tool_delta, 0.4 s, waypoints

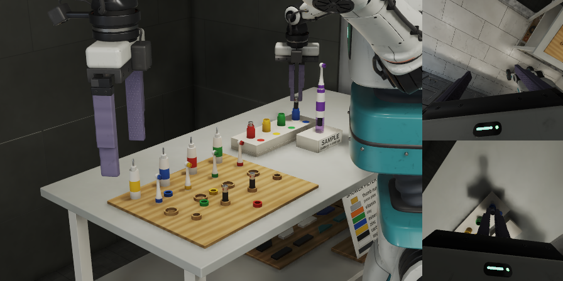R 247 657 2069, 1 100 6, 99 0 -16, 13. L -135 377 954, 0 100 0, 17 0 99, 128. Base. Camera 769, -1 36 93, 100 2 0

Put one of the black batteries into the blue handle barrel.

R499500510500500500488 L500500500 B500500500
